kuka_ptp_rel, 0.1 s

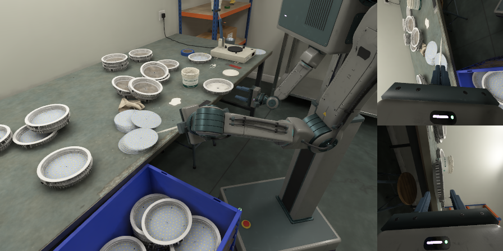R joints -47 9 78 58 67 68, 105 -468 770, 70 -71 0, 0 0 100, 50. L joints 4 -7 105 44 -91 23, 511 36 948, 21 -77 -60, -16 58 -80, 1. Torso joints 880. Camera 607 657 1412, -15 -79 -59, -98 19 -1

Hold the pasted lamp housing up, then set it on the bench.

L: GRIP(0.4)
